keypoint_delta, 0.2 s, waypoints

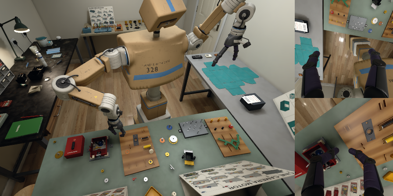R -191 787 457, -1 100 0, 94 1 -34, 24, tips 0 -21 146, 0 20 147. L 423 410 688, 0 100 0, -92 0 -40, 126, tips 0 75 146, 0 -74 147. Base. Camera 888, -1 71 70, 100 1 0

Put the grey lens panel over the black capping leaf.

R590520519493500483507500521i500500500 L501500500499501500499501500 B500500500
